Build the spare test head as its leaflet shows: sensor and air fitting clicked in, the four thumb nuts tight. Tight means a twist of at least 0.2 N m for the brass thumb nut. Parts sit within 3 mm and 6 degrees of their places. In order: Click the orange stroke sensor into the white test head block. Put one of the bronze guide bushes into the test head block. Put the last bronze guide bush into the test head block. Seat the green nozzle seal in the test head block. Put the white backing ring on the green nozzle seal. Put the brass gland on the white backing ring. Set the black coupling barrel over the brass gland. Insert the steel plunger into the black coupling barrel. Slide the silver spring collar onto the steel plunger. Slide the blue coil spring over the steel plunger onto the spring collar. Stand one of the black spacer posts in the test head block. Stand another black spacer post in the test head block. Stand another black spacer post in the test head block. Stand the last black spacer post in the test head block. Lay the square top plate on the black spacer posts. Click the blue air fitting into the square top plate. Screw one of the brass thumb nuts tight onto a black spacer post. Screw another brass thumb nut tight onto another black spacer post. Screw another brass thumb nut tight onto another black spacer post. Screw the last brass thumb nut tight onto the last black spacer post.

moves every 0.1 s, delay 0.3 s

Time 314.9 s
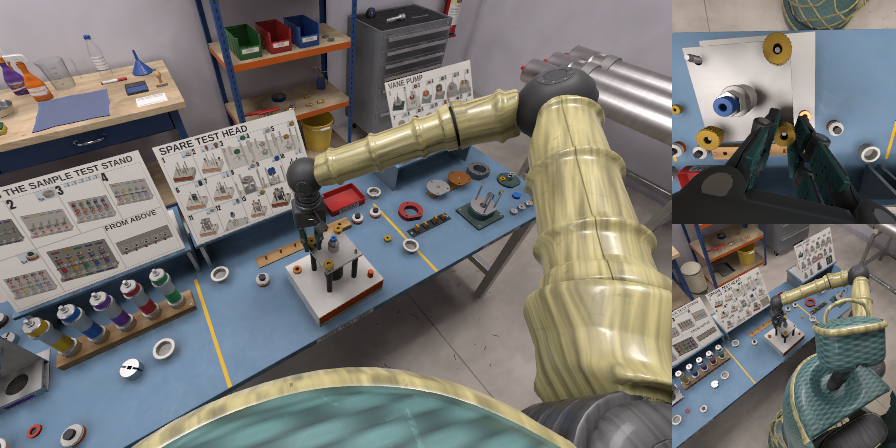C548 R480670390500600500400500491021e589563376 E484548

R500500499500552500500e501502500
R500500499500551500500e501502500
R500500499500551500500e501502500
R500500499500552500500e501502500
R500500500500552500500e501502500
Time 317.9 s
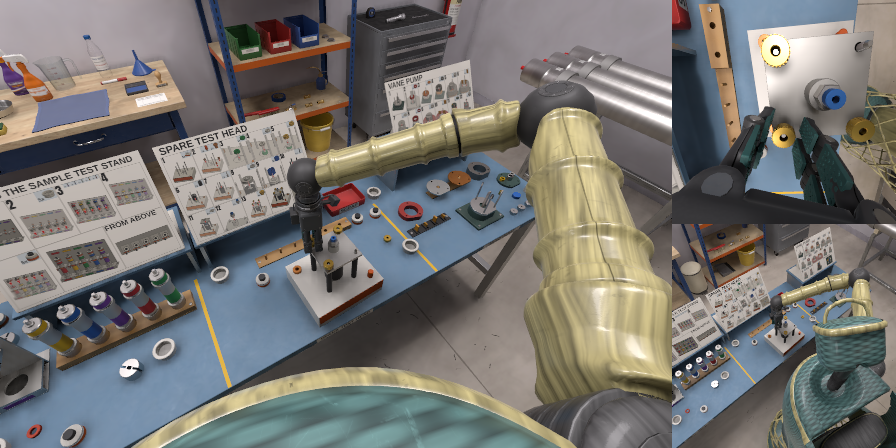C548 R480670390500600500521500402034e591568375 E484548

R500500500500457500500
R500500500500450500500e499498501
R499499500500449500500e500500500
R500500499500449499500
R500500499500448499500e498497501
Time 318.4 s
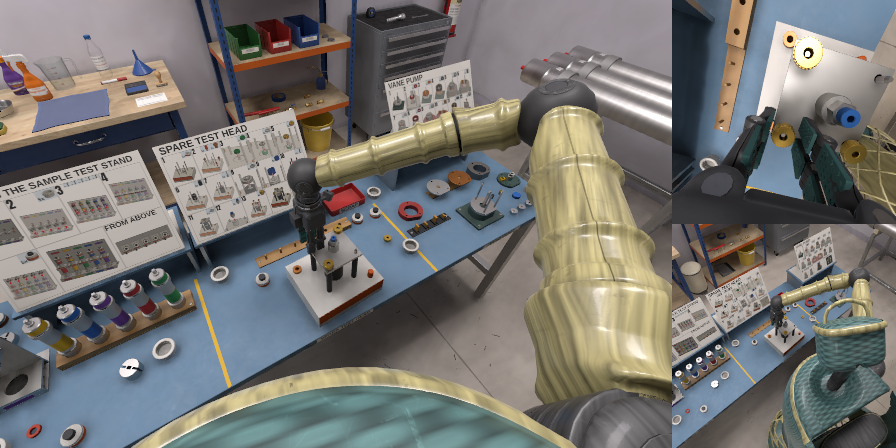C548 R480670390499600500568501427034e591567375 E484548

R499500500500448500500
R500500500500449500500e500499500
R500499500500449500500
R499499500500448500500e500499500
R499499500500448500500
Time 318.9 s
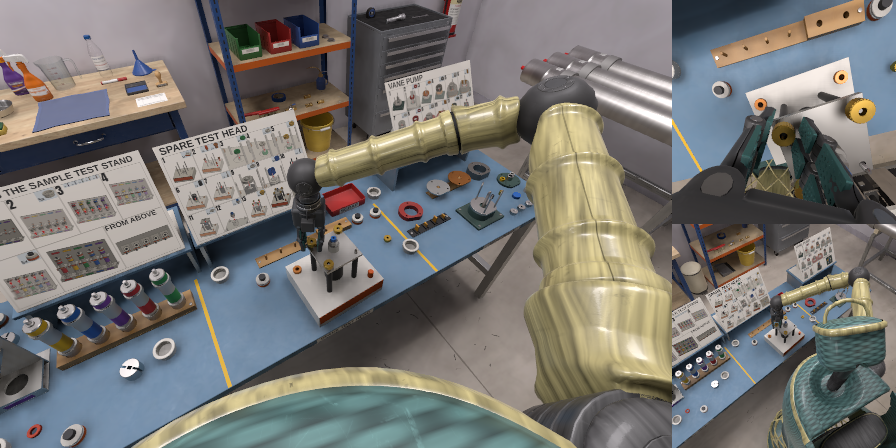C548 R480670389500600500599500516034e591566375 E484548

R500500499500449499500e499499501
R499499500500449500500
R500501500500449500500e500499500
R500500500500449500500e499500501
R500500499500449499500e500498500
